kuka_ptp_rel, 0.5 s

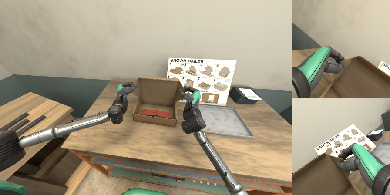R joints 14 19 -28 118 -43 -52 125, 586 -122 185, 86 44 -27, 50 -83 24, 0, tips 15 40 124, 24 55 126, 7 52 125, -10 42 56, -22 42 51. L joints 50 53 -68 117 150 63 -18, 597 146 185, 82 -52 -26, -57 -79 -23, 0, tips 16 -40 125, 25 -55 127, 6 -52 124, -10 -43 56, -22 -42 51. Torso joints 233. Base. Head 7 34. Camera 148 12 511, 74 11 -67, 13 -99 -2

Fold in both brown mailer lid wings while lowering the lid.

R: PTP_REL {A1 -0.90, A2 -3.72, A3 -7.78, A4 -1.25, A5 -13.69, A6 -10.80, A7 6.86}
R: SET_middle({middle_x -0.3, middle_y 1.3, middle_z 0.8})
R: SET_ring({ring_x 0.4, ring_y 1.1, ring_z -1.2})
L: PTP_REL {A1 -2.89, A2 -7.11, A3 -2.11, A4 1.25, A5 -4.95, A6 14.96, A7 -1.99}
L: SET_index({index_x -0.7, index_y 1.2, index_z -0.5})
